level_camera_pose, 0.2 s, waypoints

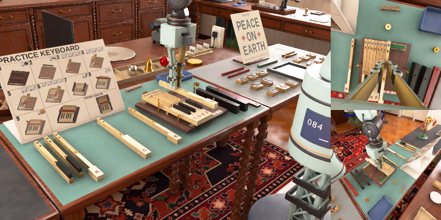R 59 514 1258, 0 100 0, 71 0 70, 11. Base. Camera 624, 2 45 89, 100 -3 0
R515628564500600500571500570011 B500500500

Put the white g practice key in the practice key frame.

R515629565500600500571500571000
